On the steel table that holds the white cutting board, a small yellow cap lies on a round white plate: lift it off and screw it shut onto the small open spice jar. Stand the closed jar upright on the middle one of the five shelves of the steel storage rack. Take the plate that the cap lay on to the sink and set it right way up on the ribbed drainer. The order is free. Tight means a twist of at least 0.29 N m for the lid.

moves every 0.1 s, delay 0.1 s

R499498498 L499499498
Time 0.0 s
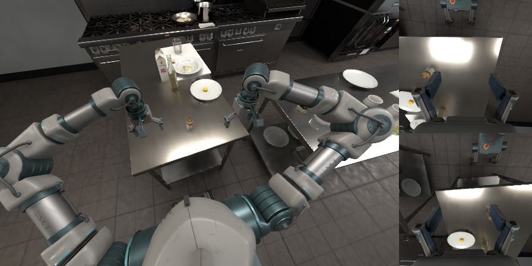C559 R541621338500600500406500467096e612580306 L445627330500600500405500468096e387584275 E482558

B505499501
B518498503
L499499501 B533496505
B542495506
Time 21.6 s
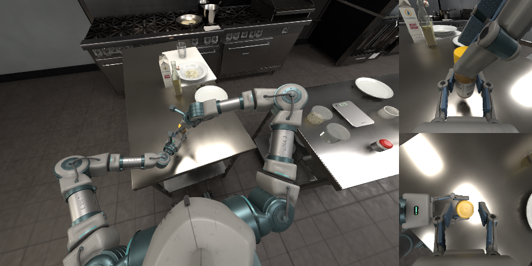C559 R475655358460588528528483594055e572584333 L475669357538520590592500461041e386624283 E482558

R499499497498458474500
R499499498496458478500
R499500498495458482500e470509506
R500500498496457486500
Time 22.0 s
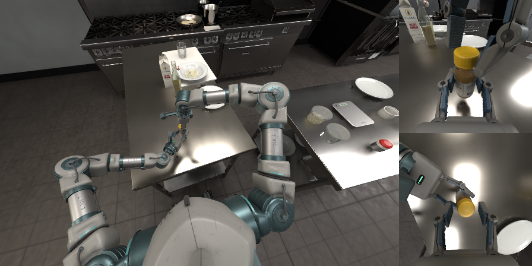C559 R475655358486599509462486592055e559585336 L475669357538520590592500461041e386624283 E482558

R500499498497457490500 L500498498
R501499498498457495500
R501499499500457499500e495508503
R501499499501458500500
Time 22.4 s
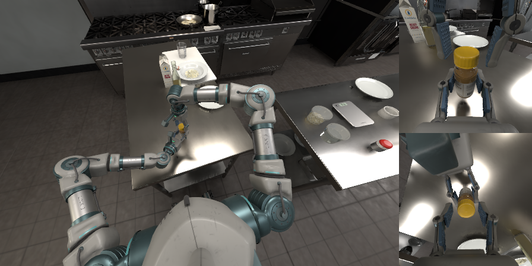C559 R475655358500600499413500550055e552590338 L475669357538520590592500461041e386624283 E482558

R501499499501458501500
R501499499500459501500
R501500499500461500500
R500499499500467500500e498504501
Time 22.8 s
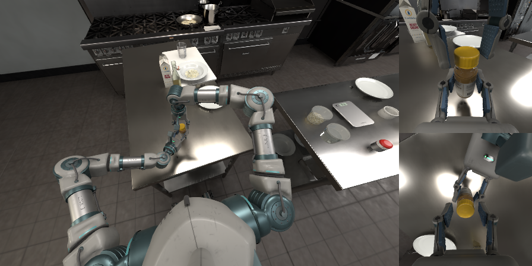C559 R475656358500600500401500489055e552593339 L475669357538520590592500461041e386624283 E482558

R500500499500474501500
R500499499501485501500
hold
R501498499500500500500
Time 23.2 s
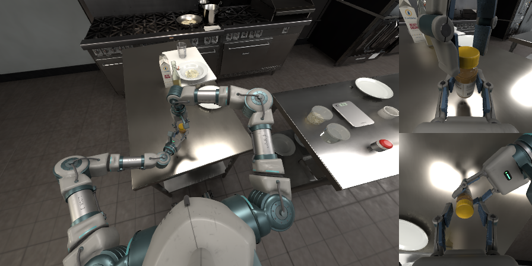C559 R475656358500600500412500452055e552594339 L475669357538520590592500461041e386624283 E482558

hold
R500498499500500500492
R500497500
R500497502
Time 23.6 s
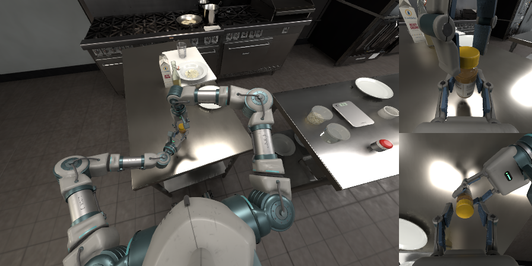C559 R475656358500600500412500452052e552594339 L475669357538520590592500461041e386624283 E482558

hold
hold
R501498499500500500480
hold
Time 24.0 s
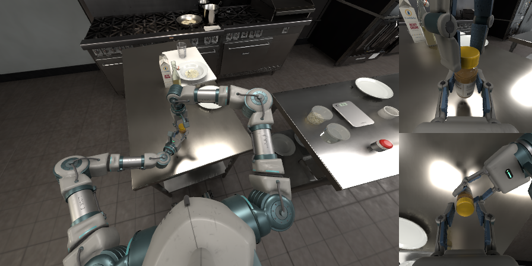C559 R475656359500600500412500452047e552594339 L475669357538520590592500461041e386624283 E482558

hold
hold
hold
hold
R500499499500507500500
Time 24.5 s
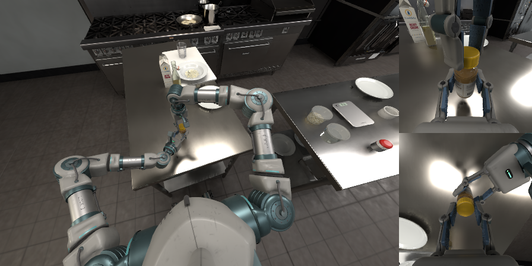C559 R475655359500600500412500452038e552594339 L475669357538520590592500461041e386624283 E482558

R500500499500519499500
R500500498500532499500
R500501498500543499500
R500501498500549499500
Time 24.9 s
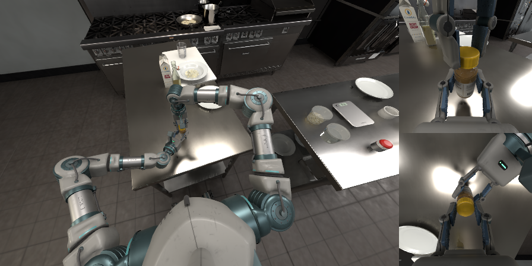C559 R475656359500600500403500477038e552593339 L475670357538521590592499461041e386625283 E482558

R501500498500551499500
R500500498500552499500
R500500498499552499500
R500500498499551499500
